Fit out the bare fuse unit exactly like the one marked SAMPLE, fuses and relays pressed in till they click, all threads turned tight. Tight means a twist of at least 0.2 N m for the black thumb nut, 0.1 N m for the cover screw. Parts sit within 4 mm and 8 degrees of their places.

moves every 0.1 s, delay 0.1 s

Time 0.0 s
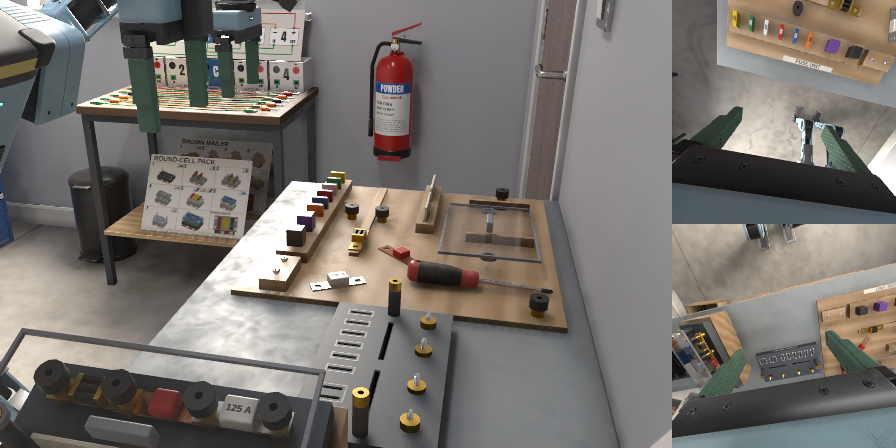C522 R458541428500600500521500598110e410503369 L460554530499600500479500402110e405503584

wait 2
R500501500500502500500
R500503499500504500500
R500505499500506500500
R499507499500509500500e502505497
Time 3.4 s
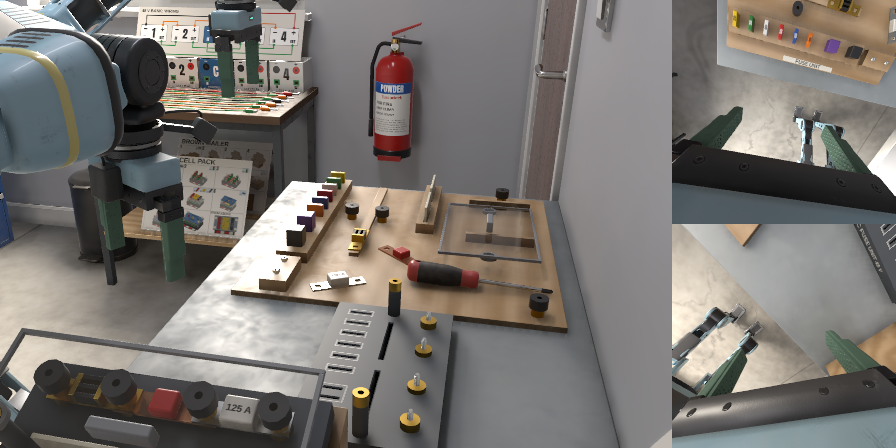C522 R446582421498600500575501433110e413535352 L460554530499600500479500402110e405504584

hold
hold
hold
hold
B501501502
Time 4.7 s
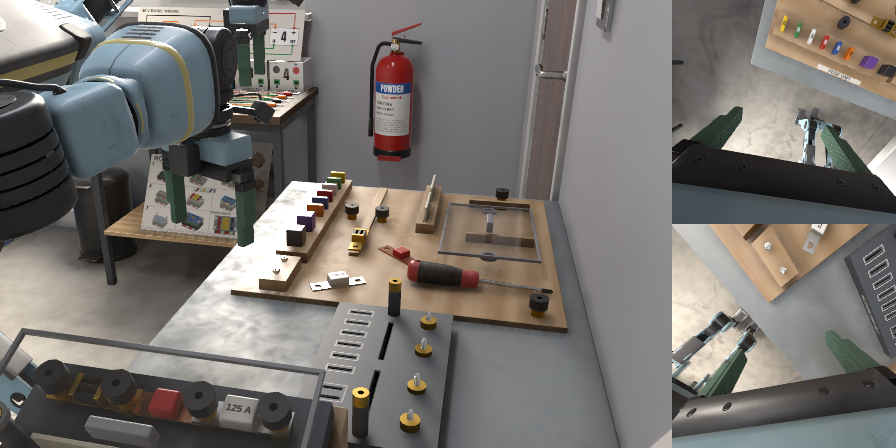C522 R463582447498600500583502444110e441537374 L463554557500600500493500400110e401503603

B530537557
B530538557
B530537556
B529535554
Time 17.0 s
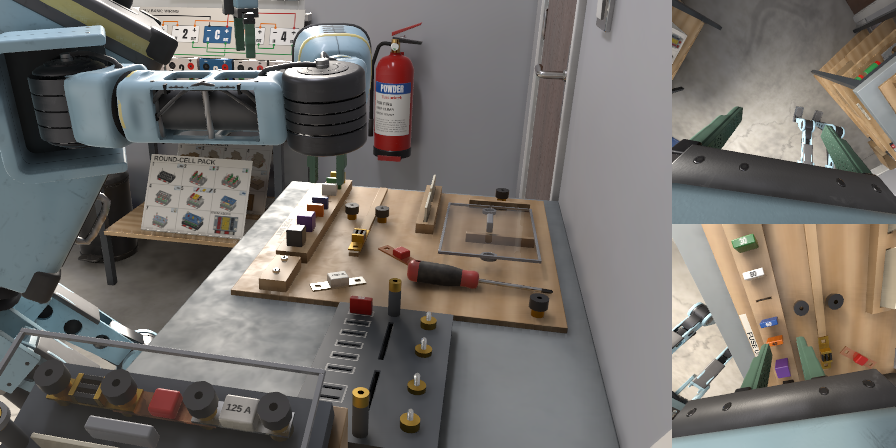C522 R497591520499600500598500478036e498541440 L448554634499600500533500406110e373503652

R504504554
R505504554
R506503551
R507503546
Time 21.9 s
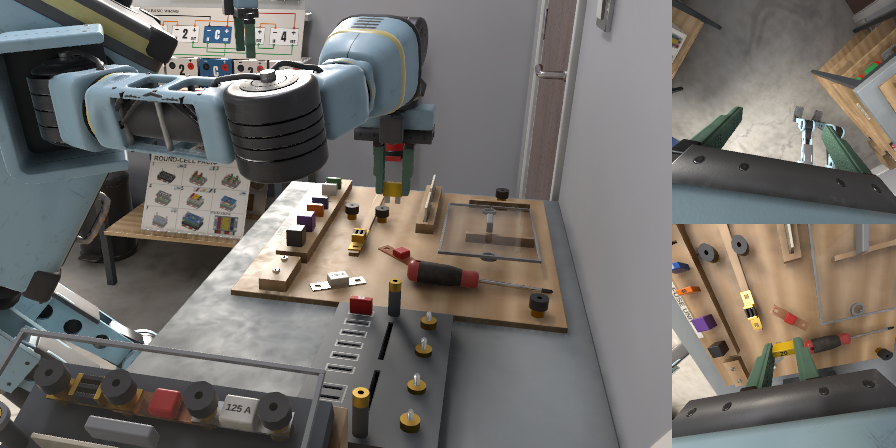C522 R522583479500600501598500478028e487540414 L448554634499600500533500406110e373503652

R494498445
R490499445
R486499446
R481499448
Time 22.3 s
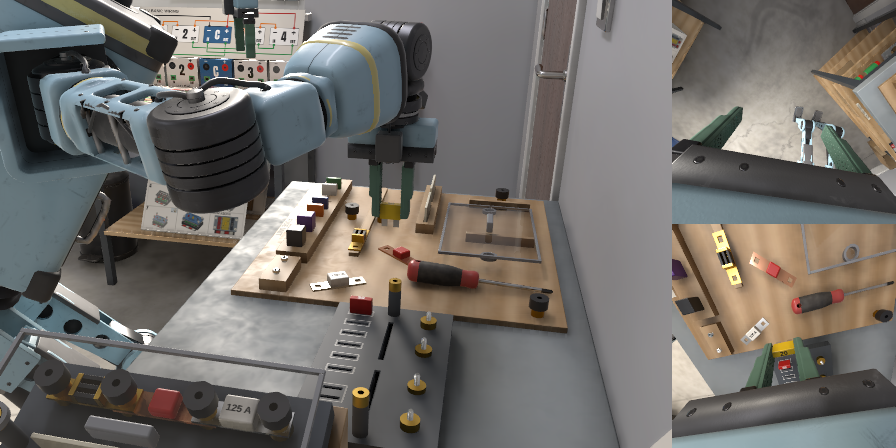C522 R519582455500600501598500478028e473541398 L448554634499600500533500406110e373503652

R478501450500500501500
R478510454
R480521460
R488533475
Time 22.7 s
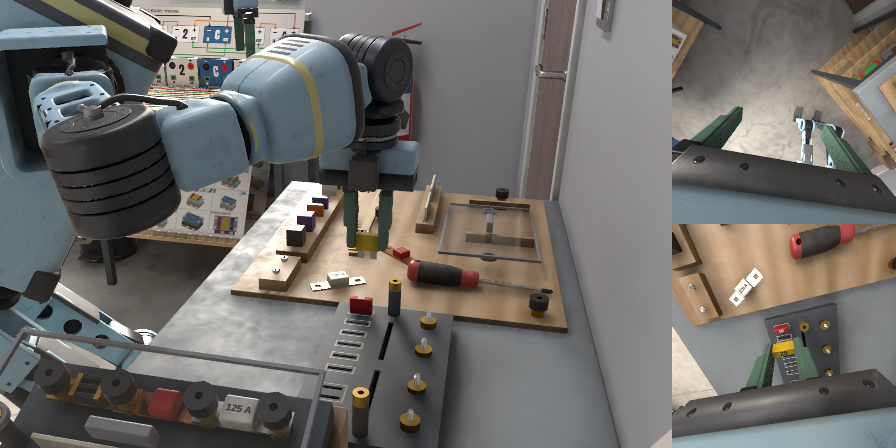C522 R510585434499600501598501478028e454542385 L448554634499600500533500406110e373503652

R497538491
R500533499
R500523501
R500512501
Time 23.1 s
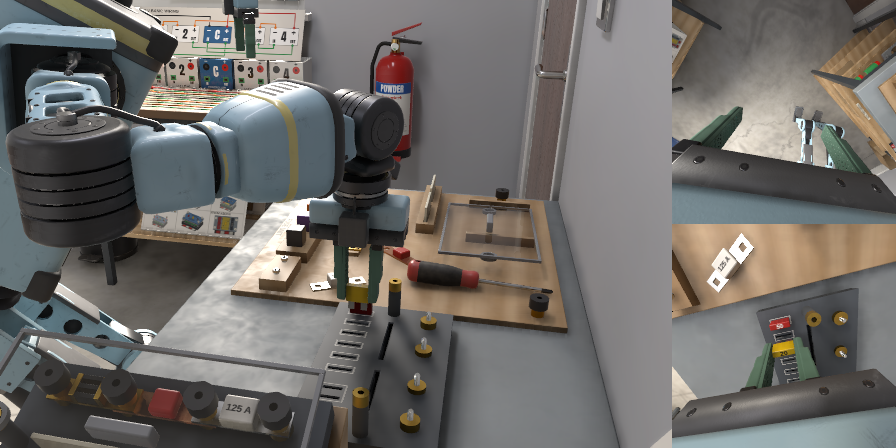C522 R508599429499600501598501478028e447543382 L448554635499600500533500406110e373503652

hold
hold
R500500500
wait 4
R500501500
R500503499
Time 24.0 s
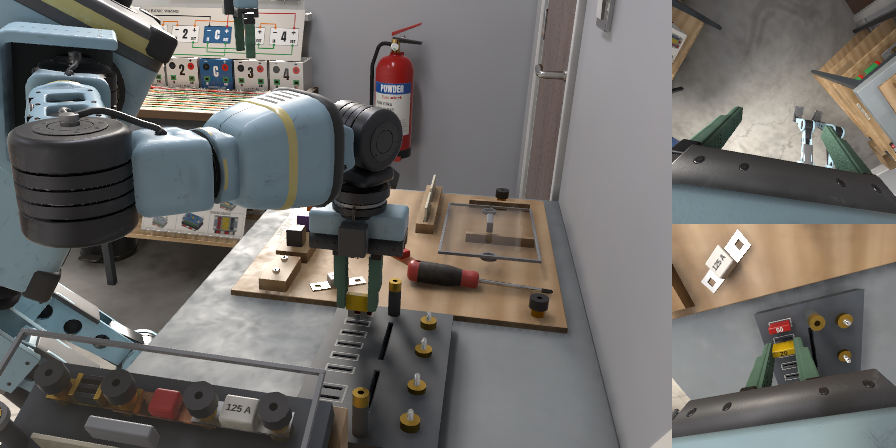C522 R508601430499600501598501478028e447543382 L448554634499600500533500406110e373503652

R500505499
R500507500
R500508500
R500509499
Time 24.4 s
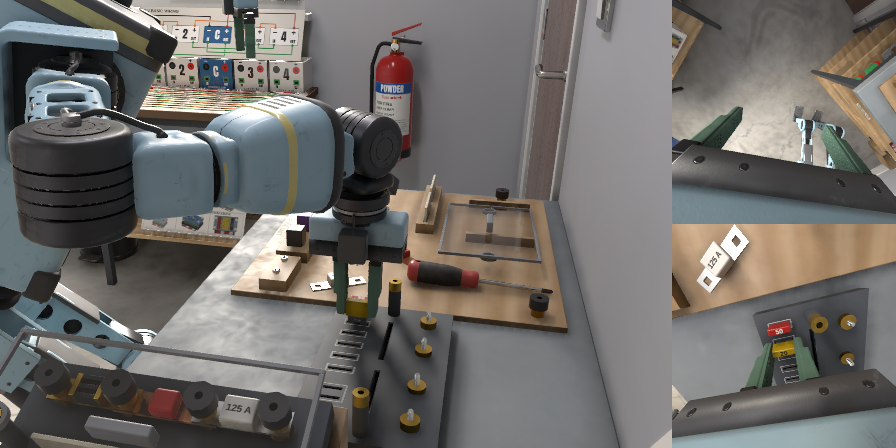C522 R508604429499600501598501478028e447544382 L448554634499600500533500406110e373503652

R499511498
R499513498
R499515498499500501500
R499518497
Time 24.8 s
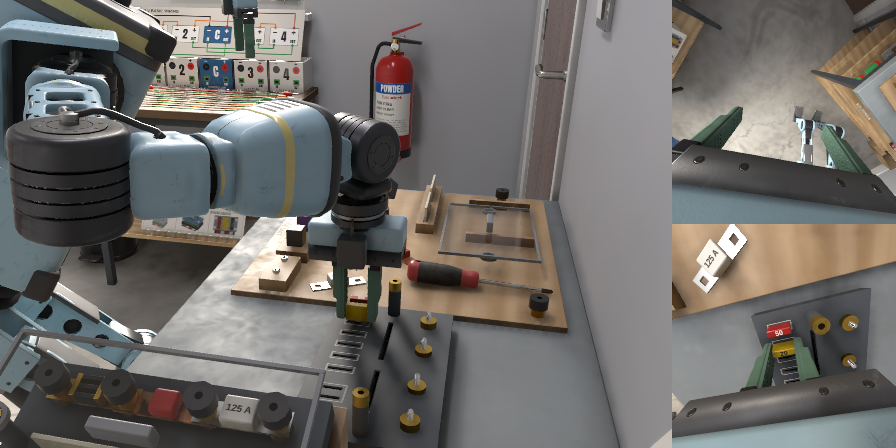C522 R508605429500600501598500478028e447543382 L448554635500600500533500406110e373503652

R499519497
R498519497
hold
R498516497
R499511498
R499506499
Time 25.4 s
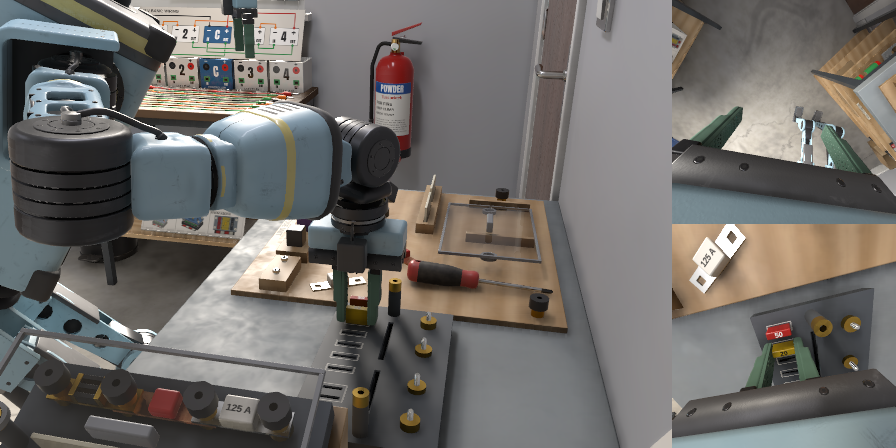C522 R508606429500600501598500478028e447544382 L448554635500600500533500406110e373503652

R500502500
R500500500
R500499500
hold
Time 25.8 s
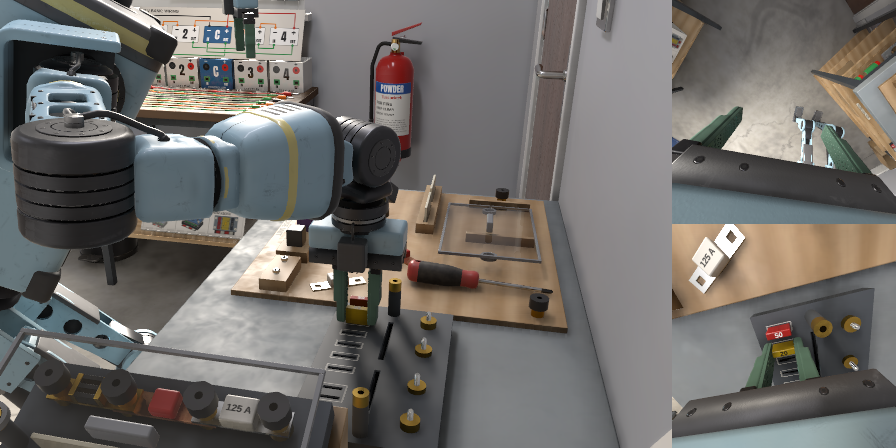C522 R508606429500600500598500478028e447544382 L448554634499600500533500406110e373503652

hold
R500499500500500501510
R500499500500500501508
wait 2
R500492500
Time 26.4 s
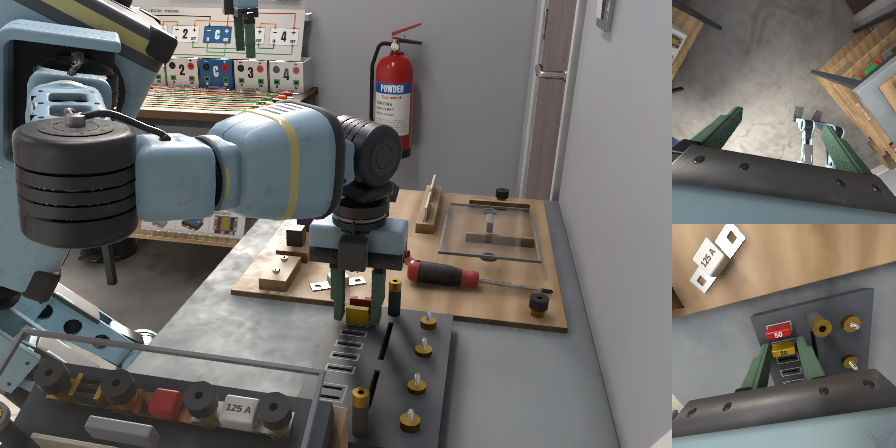C522 R508606429499600500598501478036e447544382 L448554634499600500533500406110e373503652

R500477500
R499464504
R498457512
R496462526
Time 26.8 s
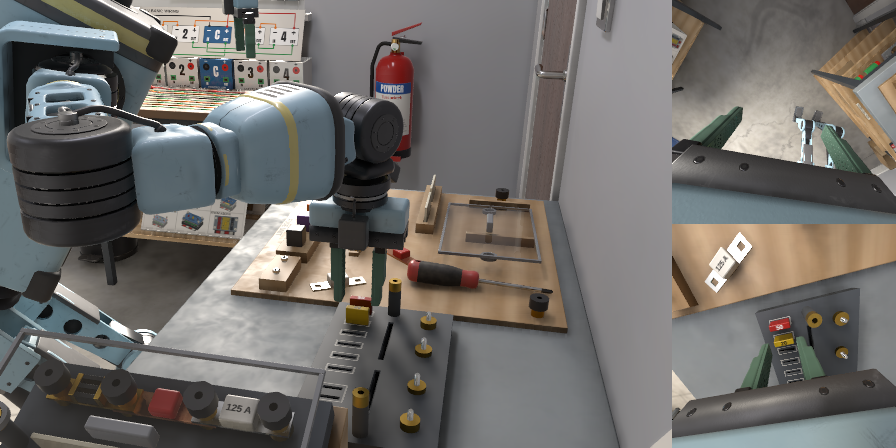C522 R508597430499600500598501478036e447543382 L448554634499600500533500406110e373503652

R494475541
R493486551
R493492554
R492496555e538498523
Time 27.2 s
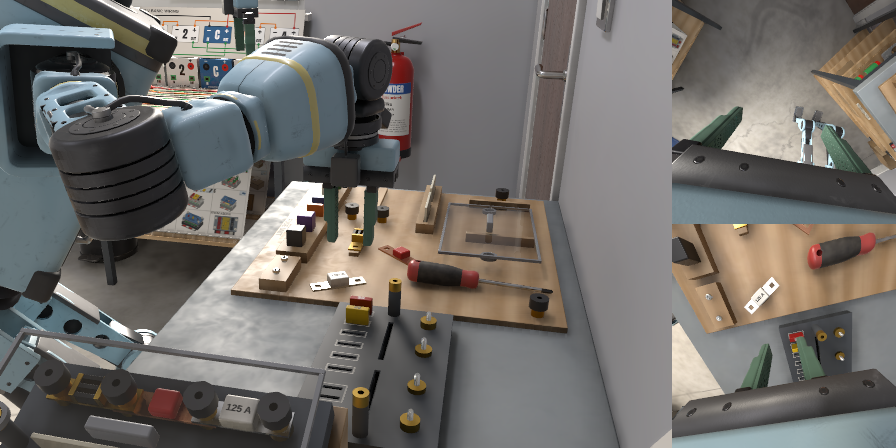C522 R506585446499600500598501478036e458543387 L448554634499600500533500406110e373503652

R492497555
R492496555
R492497555
R492497555501499500500
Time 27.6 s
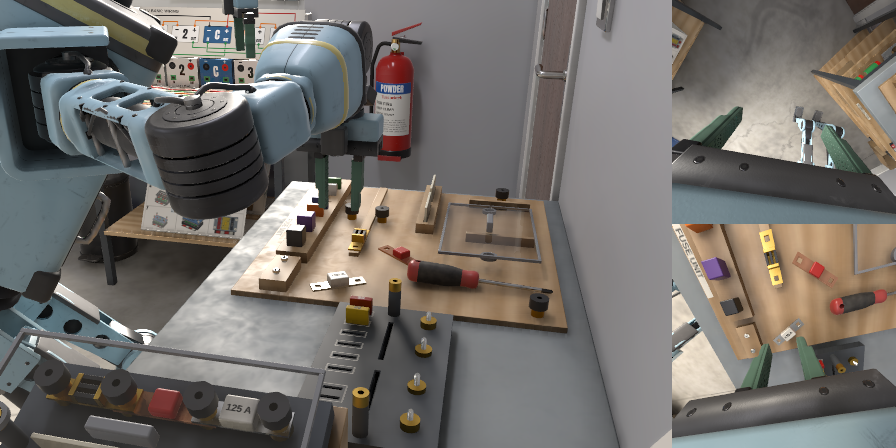C522 R502583470499600500598501478036e474542399 L448554634499600500533500406110e373503652

R492497555
R492498555e531496545
R492500555e528495549
R493503554e524498550
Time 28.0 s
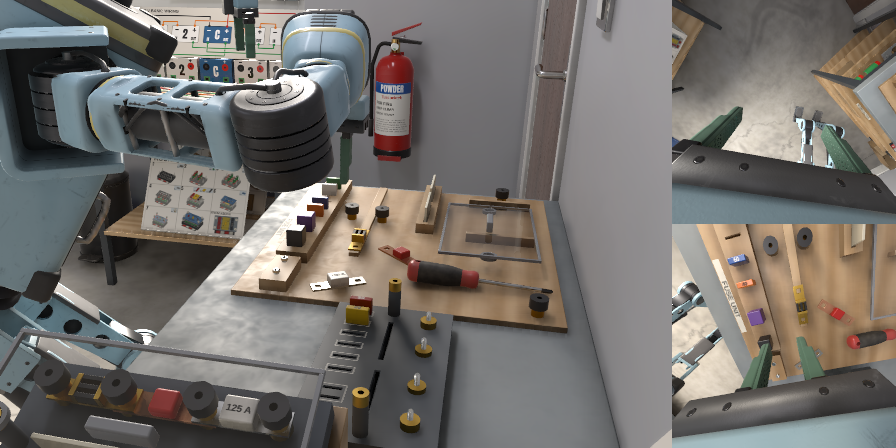C522 R498581494499600500598501479036e490542418 L448554634499600500533500406110e373503652

R492508554e521503552
R493514549e515504546
R494521539
R496523527
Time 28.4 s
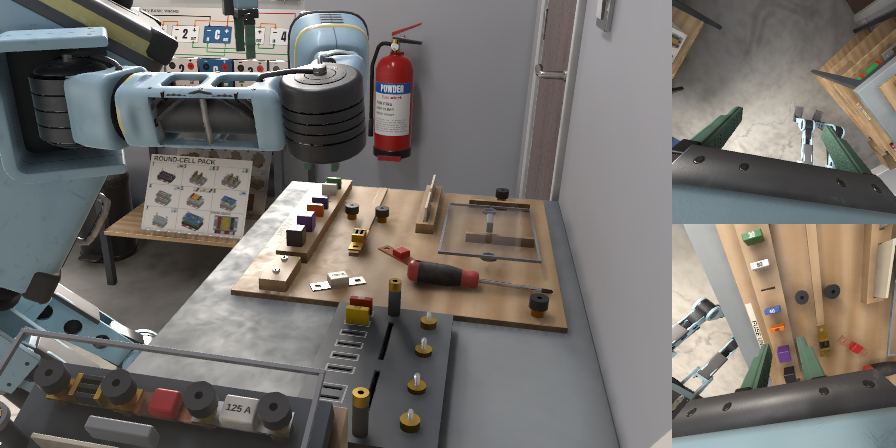C522 R494585517499600500598501479036e499542440 L448554635499600500533500406110e373503652

R498524514
R500515505
R500507500
hold
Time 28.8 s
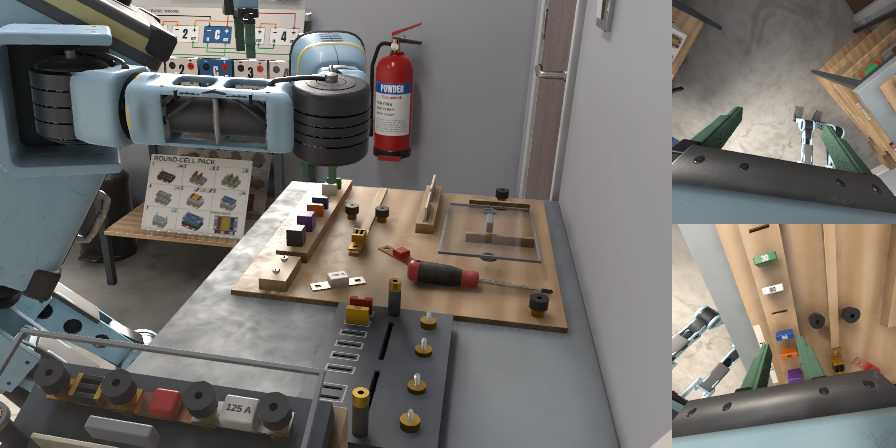C522 R493594524499600500598501479036e500547447 L448554635499600500533500406110e373503652

hold
hold
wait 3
R501513500499501499504
R501526501
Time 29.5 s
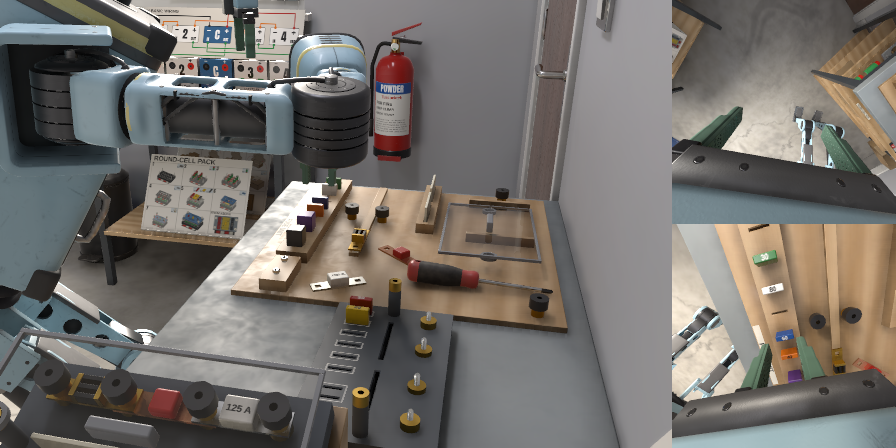C522 R493594524499600500598501479036e500547447 L448554634499600500533500406110e373503652

R501526501
R501518500500500499500
R500510500
hold
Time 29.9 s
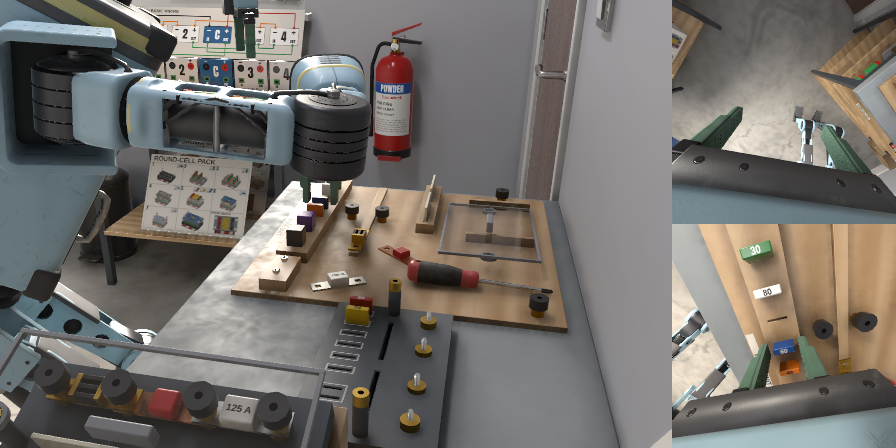C522 R493604524500600499598500478040e499552447 L448554634499600500533500406110e373503652

hold
hold
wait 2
R500500500500500500460
hold
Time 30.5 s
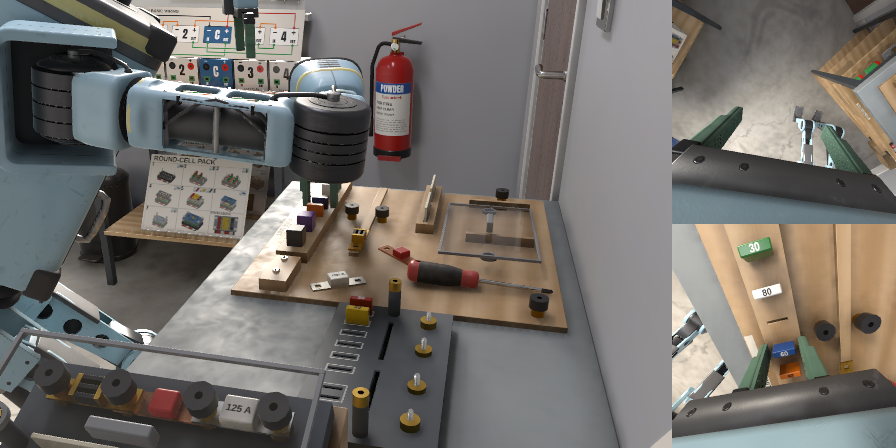C522 R493605524500600499598499478038e499552447 L448554634499600500533500406110e373503652

hold
hold
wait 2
R500484500
R500468498
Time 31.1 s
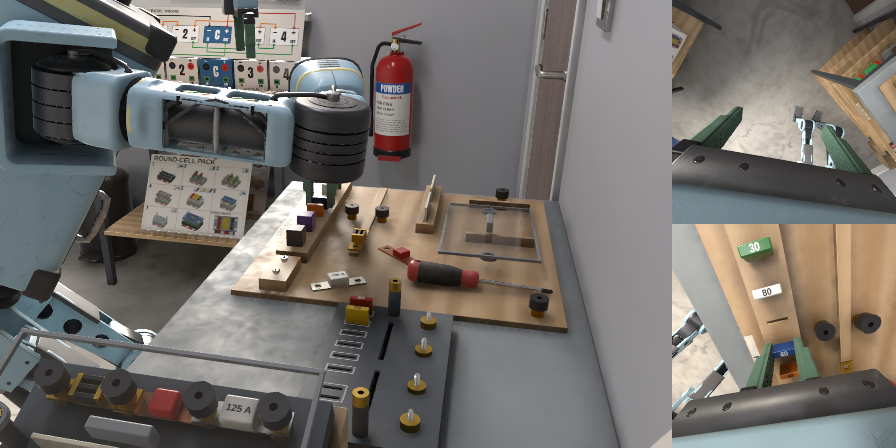C522 R493605524500600499598499478028e499552447 L448554634499600500533500406110e373503652

R501460489
R503461476
R505472461
R506485450e486492452
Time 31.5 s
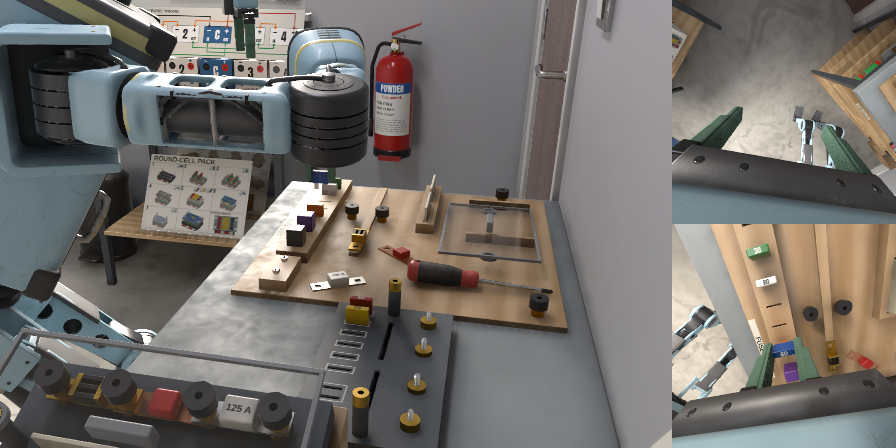C522 R494589519501600500598499478028e499545443 L448554635499600500533500406110e373503652

R506493445e480495446
R506495445500500501500e475497446
R507496445
R506499445
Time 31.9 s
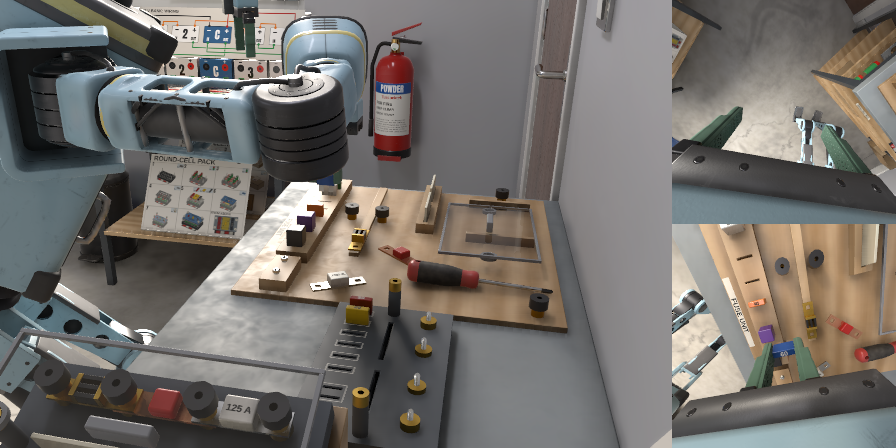C522 R497584497500600500598500478028e491542420 L448554634500600500533500406110e373503652

R506498445
R507498444
R507498444
R507498445
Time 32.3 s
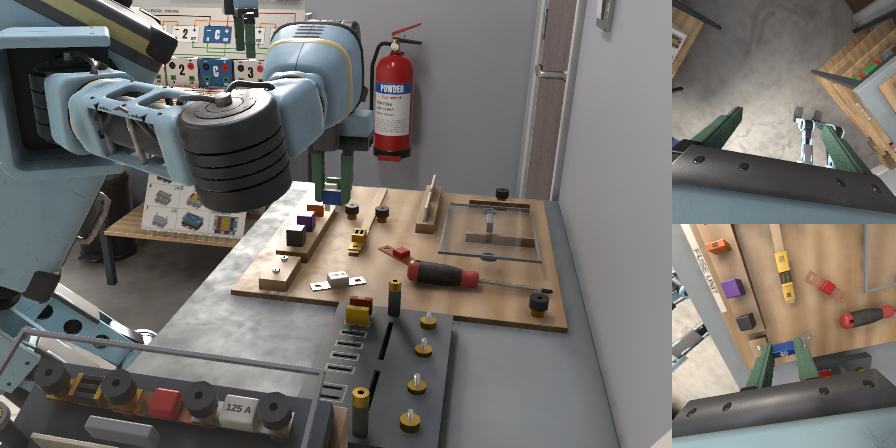C522 R500584473500600500598500478028e476543400 L448554634499600500533500406110e373503652

R506497445
R506498445
R507499444
R507502445
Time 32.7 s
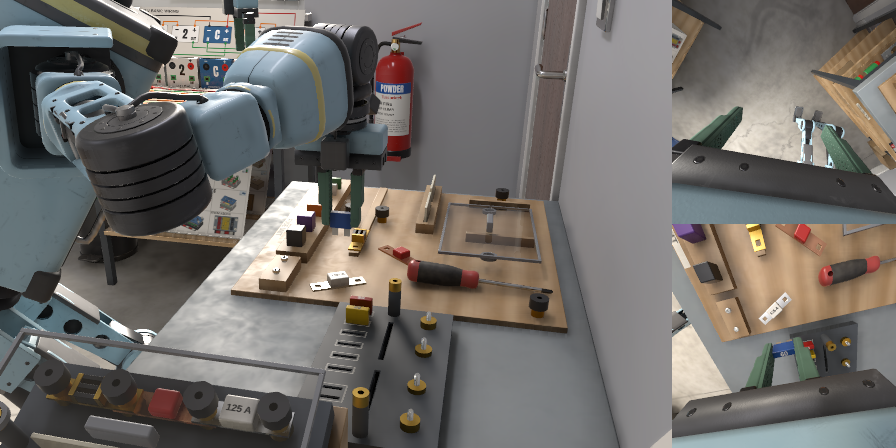C522 R503583448500600500598500478028e458543387 L448554634499600500533500406110e373503652

R506510448
R506519454
R504531472
R501538490
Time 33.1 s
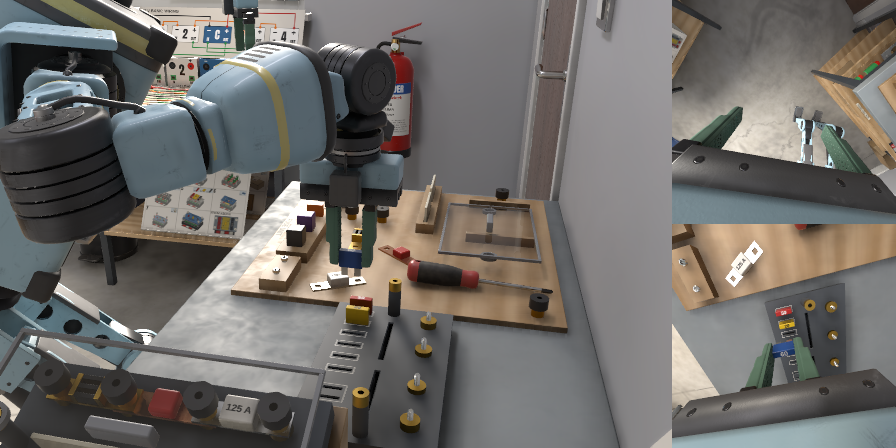C522 R506587426500600500598500478028e444542381 L448554634499600500533500406110e373503652

R500533499
R500523501
R500512501
hold
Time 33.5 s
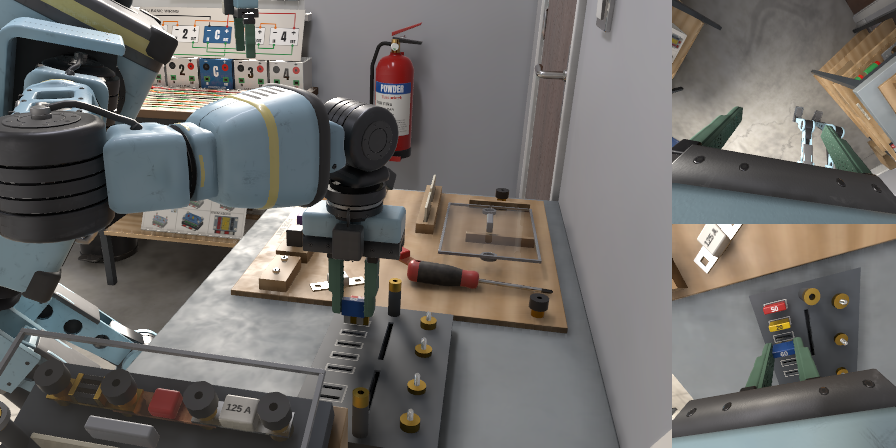C522 R507600423500600500598500478028e442542381 L448554635499600500533500406110e373503652

R500500500
hold
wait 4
R500501501500499501500
R500503501
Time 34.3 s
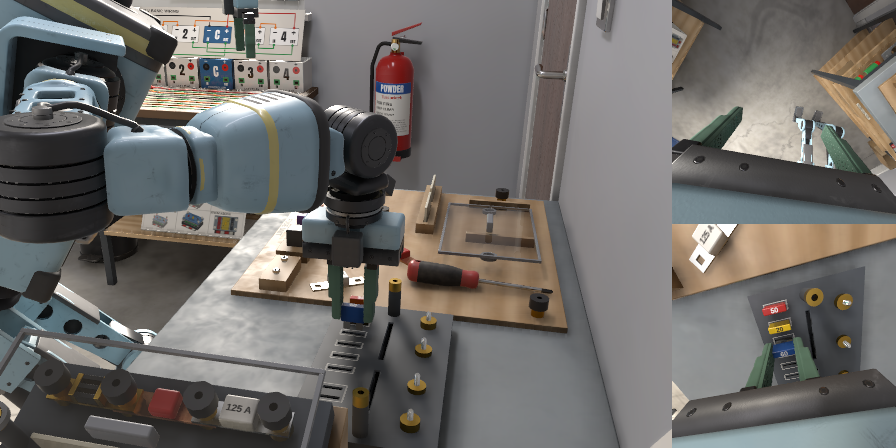C522 R507602423500600500598500478028e442542380 L448554634499600500533500406110e373503652

R500505500
R500506500
R500508499
R500509500
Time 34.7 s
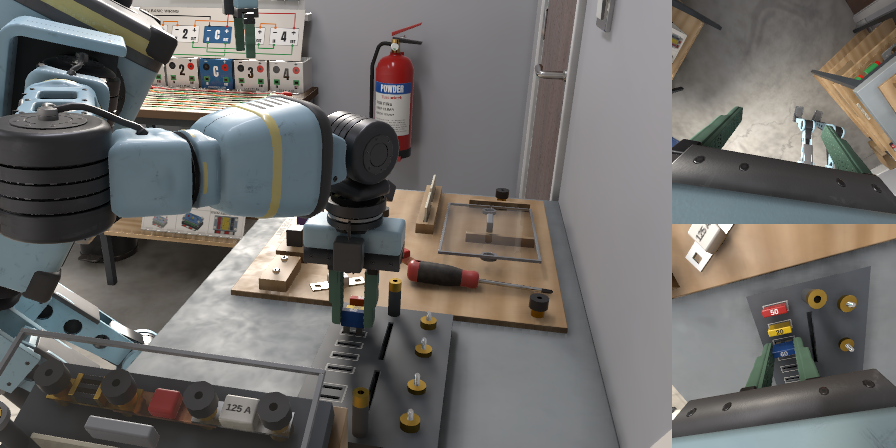C522 R507604424499600500598501479028e443542381 L448554634499600500533500406110e373503652

R499512499e500504499
R499515498
R499516498
R499519498
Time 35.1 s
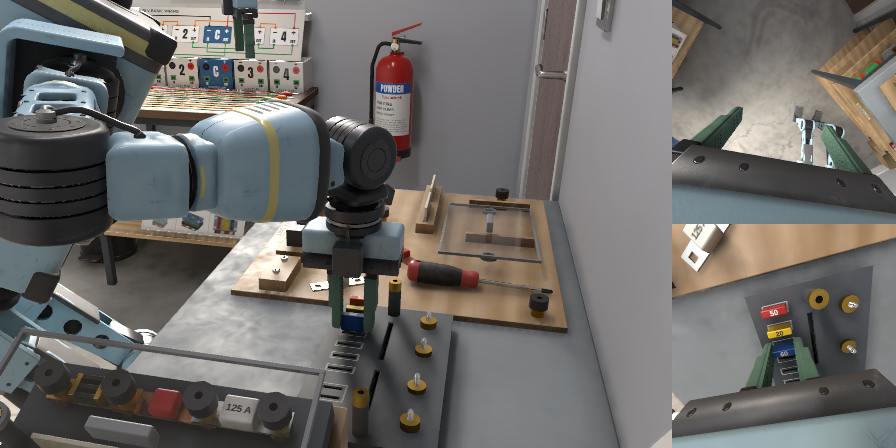C522 R507605423500600500598500479028e443543381 L448554635500600500533500406110e373503652

R498520498
R498521497
hold
R499517498
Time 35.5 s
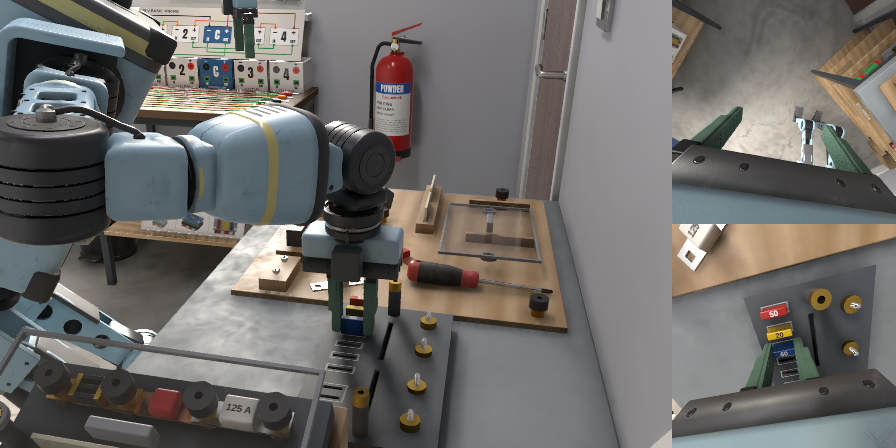C522 R507606423501600500598499479028e442543381 L448554635500600500533500406110e373503652

R499512498
R500507499
R500503500
R500500500
